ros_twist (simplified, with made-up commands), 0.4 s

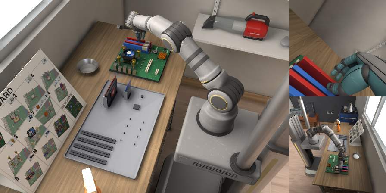R 504 -389 56, -1 -5 -100, -8 -100 5, 15, tips 13 25 104, 20 52 105, 5 53 105. Base. Camera 153 697 926, 18 -63 -76, -95 -31 3

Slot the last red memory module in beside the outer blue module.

twist: {linear: {x: 0.001, y: 0.000, z: 0.006}, angular: {x: 0.00, y: 0.00, z: 0.00}}
gripper: {position: 0.019}
thumb: {thumb_x: 0.000, thumb_y: 0.006, thumb_z: 0.000}
index: {index_x: 0.000, index_y: 0.000, index_z: 0.000}
middle: {middle_x: 0.000, middle_y: 0.000, middle_z: 0.000}
cmd_vel: {linear: {x: 0.000, y: 0.000}, angular: {z: 0.000}}
